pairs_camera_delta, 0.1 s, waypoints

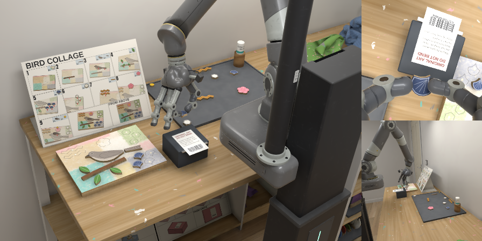R 8 -24 1698, 11 92 37, -70 33 -63, 20, tips 0 -25 158, 30 105 171, 0 18 160, -30 106 170. Base. Camera 1136, 3 -80 -60

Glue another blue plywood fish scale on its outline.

position x=-42 y=+23 z=-33 rotation rx=-0.2 ry=-7.0 rz=-4.9 grip=-14 thumb thumb_x=+0 thumb_y=+3 thumb_z=-1 index index_x=+0 index_y=+0 index_z=+0 middle middle_x=+0 middle_y=-4 middle_z=-2 ring ring_x=+0 ring_y=+0 ring_z=+0 | base forward=+1 left=+0 turn_left=+0.0
